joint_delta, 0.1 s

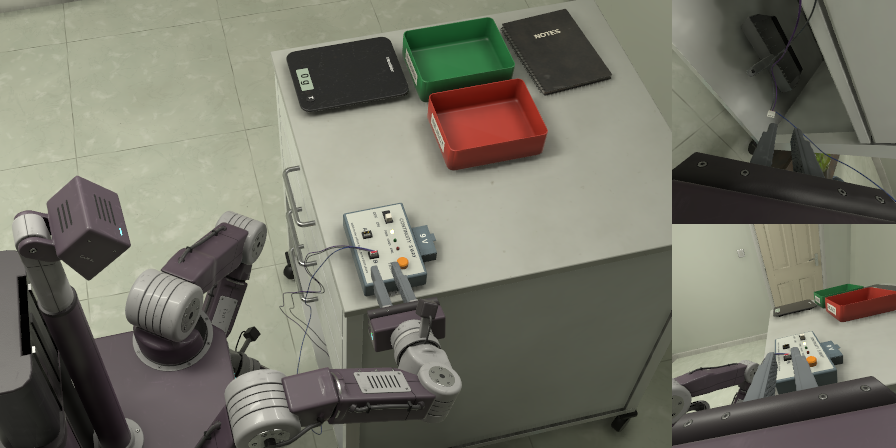R joints -1 18 95 78 83 68, 425 76 736, 0 97 -24, 100 0 0, 23. L joints 53 109 126 133 83 5, 302 193 144, 76 -20 -62, 34 -69 64, 23. Torso joints 272. Camera 142 -792 2083, 13 59 -80, 97 -23 -1

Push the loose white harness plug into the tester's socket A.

L516498491491483500496
